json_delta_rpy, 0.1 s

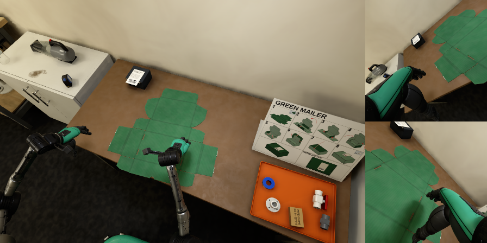R 672 -168 116, -7 -3 -100, 100 5 -7, 96, tips 15 -12 123, 21 106 124, 4 106 125, -13 107 122, -28 104 102. L 580 274 170, -7 2 -100, -100 1 7, 96, tips 15 12 123, 21 -106 124, 4 -106 125, -13 -107 122, -28 -104 102. Base. Camera 385 -350 1027, 44 20 -87, 30 -95 -7

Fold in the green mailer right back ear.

{"right": {"position": {"x": 15.8, "y": -21.1, "z": -9.9}, "rotation": {"roll": -0.3, "pitch": 0.7, "yaw": 0.5}}, "left": {"position": {"x": 20.7, "y": -11.6, "z": -14.0}, "rotation": {"roll": 0.4, "pitch": 0.6, "yaw": -0.3}}}
